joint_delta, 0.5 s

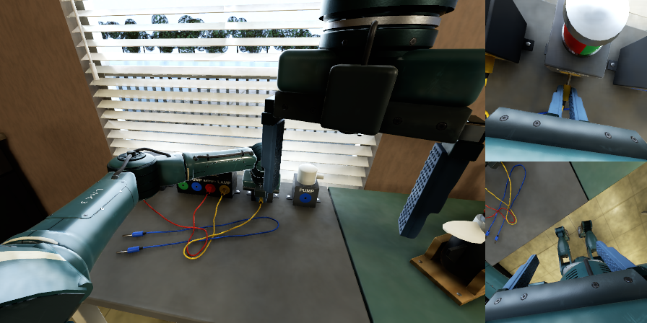R joints 133 7 -84 92 134 -98 91, 284 49 370, 0 0 -100, 0 -100 0, 110. L joints 81 38 -88 74 66 -74 59, 626 266 48, 33 12 -94, 34 -94 0, 13. Torso joints 333. Base. Camera 108 45 489, 77 44 -47, 50 -87 0

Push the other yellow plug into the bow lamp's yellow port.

R500500500500500500500500 L499489505466502510478487 B500500500
